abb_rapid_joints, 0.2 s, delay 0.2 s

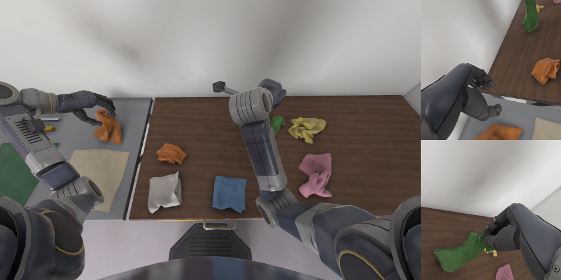R joints -14 28 -14 112 -44 -100 39, 512 -171 1057, 31 -21 -93, 76 -53 37, 0, tips 16 39 125, 22 52 126, 5 50 127, -13 47 121, -27 49 109. L joints 45 43 -5 77 59 -109 -67, 495 372 1002, 15 -19 -97, -61 75 -25, 40, tips 15 -19 125, 21 -74 126, 4 -75 125, -12 -75 122, -28 -77 109. Torso joints 623. Base. Head 0 57. Camera 103 1 1471, 54 0 -84, 0 -100 0
T_ROB_R: MoveAbsJ [-13.5,27.8,-14.3,112.1,-44.0,-100.3,38.7], vmax, fine, tool0;
T_ROB_R: g_MoveTo 0.0;
T_ROB_R: Set_thumb [15.7,39.1,125.1];
T_ROB_R: Set_index [22.0,51.9,125.9];
T_ROB_R: Set_middle [5.3,50.3,126.8];
T_ROB_R: Set_ring [-12.8,47.1,121.2];
T_ROB_R: Set_little [-27.1,48.6,109.5];
T_ROB_L: MoveAbsJ [45.2,42.7,-4.5,77.2,59.1,-109.2,-66.5], vmax, fine, tool0;
T_ROB_L: g_MoveTo 39.7;
T_ROB_L: Set_thumb [15.2,-19.5,124.8];
T_ROB_L: Set_index [20.6,-73.8,125.8];
T_ROB_L: Set_middle [3.8,-74.6,125.4];
T_ROB_L: Set_ring [-12.2,-75.3,121.9];
T_ROB_L: Set_little [-27.9,-77.1,109.3];
Set_torso [623.3];
Set_base [0.0,0.0,0.0];
Set_head [-0.1,57.4];

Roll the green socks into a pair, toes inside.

T_ROB_R: MoveAbsJ [-13.0,26.4,-13.6,112.1,-43.0,-99.7,39.4], vmax, fine, tool0;
T_ROB_R: g_MoveTo 0.1;
T_ROB_R: Set_thumb [20.3,80.8,101.3];
T_ROB_R: Set_index [18.5,29.0,113.9];
T_ROB_R: Set_middle [4.9,35.7,118.9];
T_ROB_R: Set_ring [-12.7,46.9,121.1];
T_ROB_R: Set_little [-27.0,48.5,109.5];
T_ROB_L: g_MoveTo 39.3;
T_ROB_L: Set_thumb [15.3,-19.5,124.8];
T_ROB_L: Set_index [20.6,-74.0,125.9];
T_ROB_L: Set_middle [3.8,-74.5,125.1];
T_ROB_L: Set_ring [-12.2,-76.1,121.8];
T_ROB_L: Set_little [-27.8,-77.6,109.3];
